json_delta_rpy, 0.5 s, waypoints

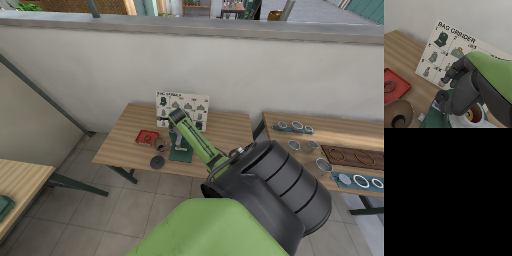R 573 -266 271, 18 20 -96, 77 -64 0, 36, tips 12 22 124, 24 73 125, 5 73 125, -10 42 59. Base. Head -40 53. Camera 107 -48 893, 46 -39 -80, -64 -77 0

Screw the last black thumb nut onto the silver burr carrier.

{"arm": {"position": {"x": -94.7, "y": -67.1, "z": 29.3}, "rotation": {"roll": -2.7, "pitch": 2.6, "yaw": -15.7}, "grip": 0.43, "thumb": {"thumb_x": 2.3, "thumb_y": -3.5, "thumb_z": 0.4}, "index": {"index_x": -1.0, "index_y": 3.1, "index_z": 0.3}, "middle": {"middle_x": 0.4, "middle_y": 2.6, "middle_z": 0.0}, "ring": {"ring_x": 0.0, "ring_y": -1.3, "ring_z": 6.4}}, "head": {"pan": 0.2, "tilt": 0.0}}
